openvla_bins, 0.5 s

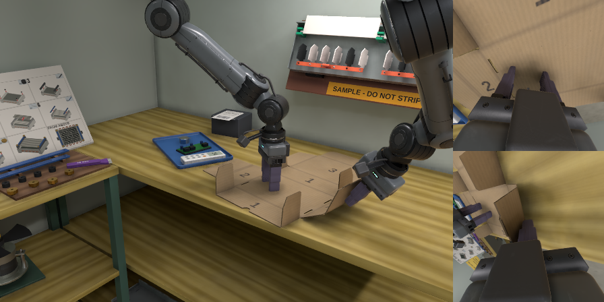R 295 113 995, -38 63 68, 56 74 -38, 0. L 123 86 1189, 0 94 35, 21 34 -92, 54. Base. Camera 512, 0 -94 -35

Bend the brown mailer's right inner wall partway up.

98 93 150 128 128 128 0 128 128 128 128 128 128 146 128 128 128
